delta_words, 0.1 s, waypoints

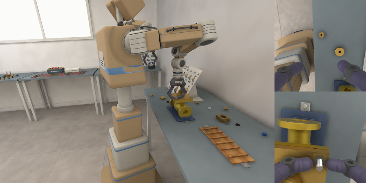R 241 368 843, 0 100 0, -98 0 -19, 17, tips 0 -18 129, 0 16 130. L 107 188 1250, 0 100 0, 99 0 14, 50, tips 0 33 146, 0 -33 147. Base. Camera 504, -2 34 94, 100 5 0

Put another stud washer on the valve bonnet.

R right 25 up 5 near 23 cw 1 open 8t500497500i500504500 L right 0 tipaway 0 close 1t500500500i500499500 B500500500
